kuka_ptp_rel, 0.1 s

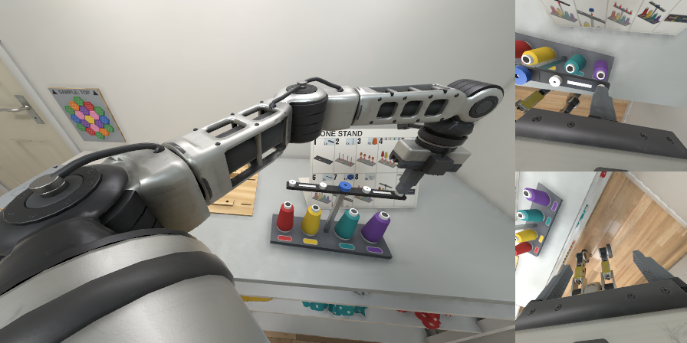R joints 126 42 -98 108 -60 97 -114, 372 -152 365, 0 0 -100, 0 -100 0, 110. L joints 95 8 -90 51 94 -93 84, 572 67 230, 1 0 -100, 66 -75 1, 0. Torso joints 419. Base. Head 49 38. Camera 93 65 525, 51 60 -61, 76 -65 0

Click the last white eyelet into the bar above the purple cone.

L: PTP_REL {A1 -0.02, A2 -0.06, A3 0.01, A4 -0.12, A5 -0.02, A6 0.00, A7 -0.06}
L: GRIP(0.1)
